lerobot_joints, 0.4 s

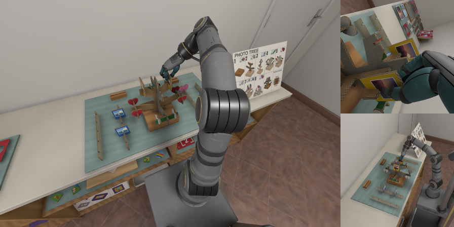R joints 24 7 -2 81 43 95 -120, 445 -50 251, 31 4 -95, -1 100 4, 3, tips 13 32 105, 18 47 106, 4 48 105. Torso joints 410. Base. Head -23 51. Camera 10 128 577, 58 -25 -78, -39 -92 0
{"j1.pos": 24.5, "j2.pos": 7.5, "j3.pos": -1.6, "j4.pos": 80.9, "j5.pos": 43.1, "j6.pos": 94.6, "j7.pos": -119.6, "grip.pos": 4, "thumb_x.pos": 13.0, "thumb_y.pos": 31.9, "thumb_z.pos": 105.0, "index_x.pos": 17.8, "index_y.pos": 47.2, "index_z.pos": 105.8, "middle_x.pos": 3.5, "middle_y.pos": 47.9, "middle_z.pos": 105.3, "t1.pos": 410.3, "forward.pos": 0.0, "left.pos": 0.0, "turn_left.pos": 0.0, "pan.pos": -23.2, "tilt.pos": 50.9}

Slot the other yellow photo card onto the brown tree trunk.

{"j1.pos": 24.5, "j2.pos": 7.5, "j3.pos": -1.6, "j4.pos": 80.9, "j5.pos": 43.2, "j6.pos": 94.7, "j7.pos": -119.6, "grip.pos": 12, "thumb_x.pos": 13.2, "thumb_y.pos": 28.3, "thumb_z.pos": 105.2, "index_x.pos": 17.9, "index_y.pos": 50.9, "index_z.pos": 106.0, "middle_x.pos": 3.5, "middle_y.pos": 51.8, "middle_z.pos": 105.5, "t1.pos": 410.3, "forward.pos": 0.0, "left.pos": 0.0, "turn_left.pos": 0.0, "pan.pos": -23.1, "tilt.pos": 50.8}
